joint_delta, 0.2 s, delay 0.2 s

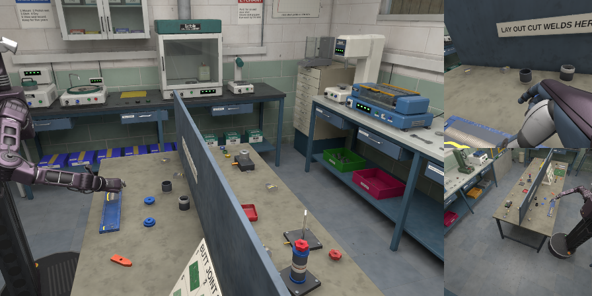R joints -35 69 7 96 131 -22 -17, 391 -364 96, 19 68 -70, 96 -27 0, 46, tips 13 -1 105, 12 79 106, 5 37 62, -9 34 54, -18 33 48. Torso joints 783. Base. Camera 191 -1656 812, 47 79 -40, 86 -51 -1

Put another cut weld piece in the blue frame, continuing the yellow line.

R623496442404502418490499t500500500i500500500m500500500r500500501l501500501 B500500500
